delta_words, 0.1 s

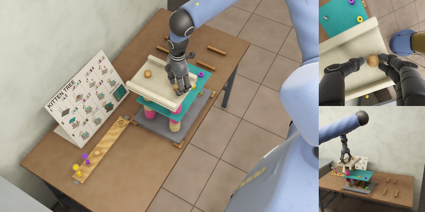R 62 1122 872, 1 100 -1, 52 -1 -86, 38, tips 0 -31 176, 15 29 178, -15 30 178. Base. Camera 1501, -1 83 56, 100 1 0

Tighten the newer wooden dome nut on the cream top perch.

R up 1 near 2 ccw 24 close 1t500500501i500499500m500500500 B500500500
